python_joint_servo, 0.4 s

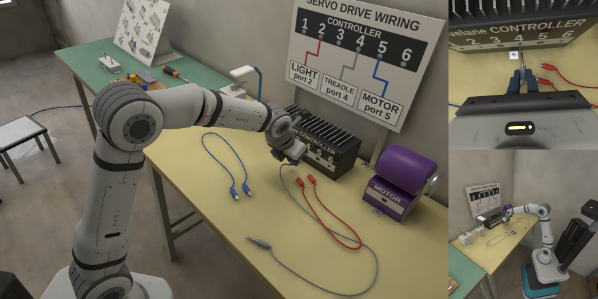R joints 43 16 103 5 32 -9, 502 -404 51, 39 -31 -87, -62 -79 0, 13. Torso joints 264. Base. Camera -245 -354 681, 76 17 -63, 20 -98 -1
arm.servo_j([0.758, 0.275, 1.794, 0.088, 0.552, -0.153])
arm.gripper.move(0.013)
torso.move(0.264)
base.move(0.000, 0.000, 0.000)

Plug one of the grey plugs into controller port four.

arm.servo_j([0.749, 0.294, 1.764, 0.061, 0.562, -0.107])
arm.gripper.move(0.000)
